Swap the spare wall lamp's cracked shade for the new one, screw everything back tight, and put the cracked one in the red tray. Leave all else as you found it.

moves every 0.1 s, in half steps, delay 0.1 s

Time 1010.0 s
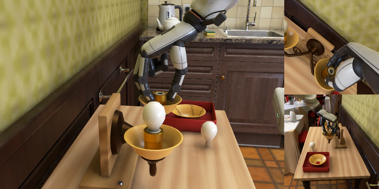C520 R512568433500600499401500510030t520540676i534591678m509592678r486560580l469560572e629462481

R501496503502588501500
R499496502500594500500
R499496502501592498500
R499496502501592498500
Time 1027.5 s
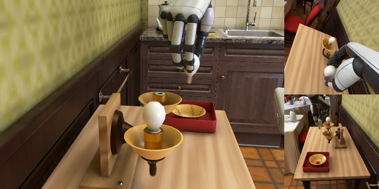C520 R529545433499600501454500411035t521538676i534594678m509594678r486560580l469560572e637459490

R468496501499422497500
R465498502500416496500
R463502501501416496500
R463508501501422496500
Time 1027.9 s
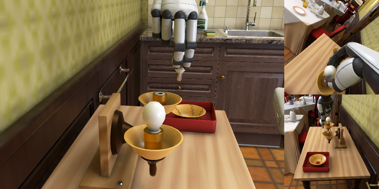C520 R523544433498600500504500400035t521538676i534594678m509594678r486560579l469560572e618465487

R466512500501428496500
R466518500501440496500
R464524499503456497500
R475524499503476497500
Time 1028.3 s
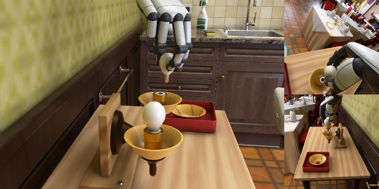C520 R515546433498600499555500417035t521538676i534594678m509594678r486560579l469560572e595481481

R492520499
R502512501501498498500
hold
hold
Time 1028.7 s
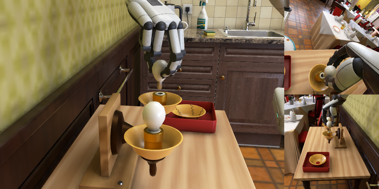C520 R511550433500600499564500424035t521538676i534594678m509594678r486560580l469560572e587489479

hold
Rt503522495
hold
hold
R504498501
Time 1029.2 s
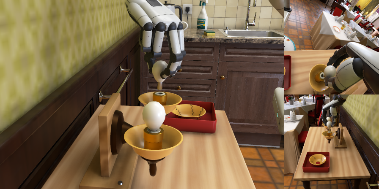C520 R511550433500600500564500423035t522537677i534594678m509593678r486560579l469560572e587489479

hold
R504498501
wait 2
R504500501
R504502501
R504506501
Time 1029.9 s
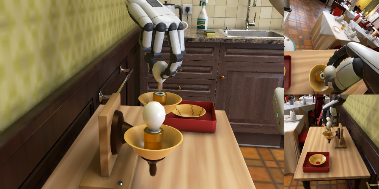C520 R512551433500600500564500423035t522537677i534594678m509593678r486560579l469560572e587489479

R504508501
R504508501
R502506501
R502506501
